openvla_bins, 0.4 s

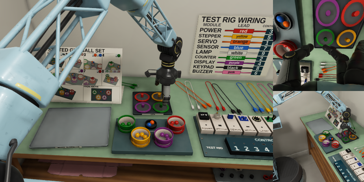R 139 36 1028, -1 84 54, 2 -54 84, 28, tips 0 -28 176, 30 124 158, 0 23 178, -30 124 158. Camera 679, 1 -84 -54

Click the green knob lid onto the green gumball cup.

122 124 150 128 128 128 44 128 128 128 128 128 128 128 129 128 128 127 129
